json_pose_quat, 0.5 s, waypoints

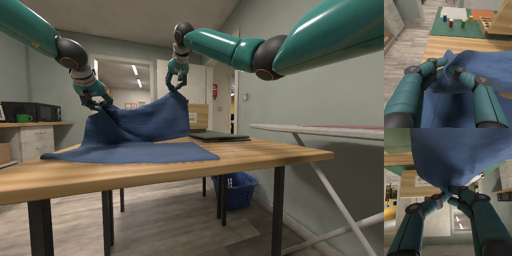R 807 -139 267, 82 0 -57, -1 100 -1, 0, tips 0 -5 142, 12 7 145, -12 5 144. L 807 173 168, 87 0 -49, 1 -100 1, 0, tips 0 6 142, 12 -8 144, -12 -9 145. Base. Camera 175 -27 111, 95 -30 -6, -30 -95 0
{"right": {"position": [0.807, -0.139, 0.267], "rotation": [0.465, -0.005, 0.885, -0.001], "gripper": 0.000, "thumb": [0.000, -0.005, 0.142], "index": [0.012, 0.007, 0.145], "middle": [-0.012, 0.005, 0.144]}, "left": {"position": [0.807, 0.173, 0.168], "rotation": [0.001, 0.864, 0.004, 0.503], "gripper": 0.000, "thumb": [0.000, 0.006, 0.142], "index": [0.012, -0.008, 0.144], "middle": [-0.012, -0.009, 0.145]}, "base": [0.000, 0.000, 0.000]}

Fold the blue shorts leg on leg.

{"right": {"position": [0.797, -0.139, 0.243], "rotation": [0.466, -0.005, 0.885, -0.001], "thumb": [0.000, 0.015, 0.130], "index": [0.012, -0.012, 0.136], "middle": [-0.012, -0.010, 0.136]}, "left": {"position": [0.798, 0.173, 0.156], "rotation": [0.002, 0.862, 0.005, 0.507], "thumb": [0.000, -0.014, 0.130], "index": [0.012, 0.009, 0.136], "middle": [-0.012, 0.009, 0.136]}}
